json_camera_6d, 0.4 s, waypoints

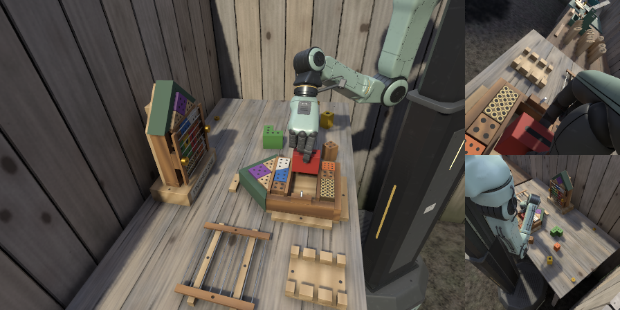R 221 -7 795, 9 79 60, -30 60 -74, 19, tips 21 30 148, 21 82 150, 8 54 76, -13 52 68. Base. Camera 637, -10 -80 -59
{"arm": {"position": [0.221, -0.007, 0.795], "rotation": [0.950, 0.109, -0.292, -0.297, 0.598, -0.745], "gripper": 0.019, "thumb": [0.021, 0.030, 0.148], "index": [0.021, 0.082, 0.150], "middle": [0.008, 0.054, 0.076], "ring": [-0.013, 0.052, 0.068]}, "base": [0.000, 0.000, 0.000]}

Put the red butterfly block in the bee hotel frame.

{"arm": {"position": [0.224, -0.003, 0.795], "rotation": [0.954, 0.096, -0.285, -0.284, 0.595, -0.752], "gripper": 0.004, "thumb": [0.023, 0.054, 0.142], "index": [0.024, 0.058, 0.142], "middle": [0.008, 0.054, 0.076], "ring": [-0.013, 0.051, 0.068]}, "base": [0.000, 0.000, 0.000]}
